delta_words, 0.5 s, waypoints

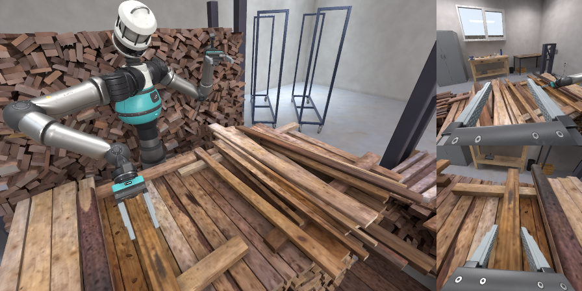R -211 452 360, 42 62 -66, -84 0 -54, 51. L 10 124 944, 24 7 -97, -97 -5 -25, 80. Camera 510, -2 50 87, 100 4 0

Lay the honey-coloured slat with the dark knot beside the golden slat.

R right 20 up 50 away 10 tipaway 0 L right 0
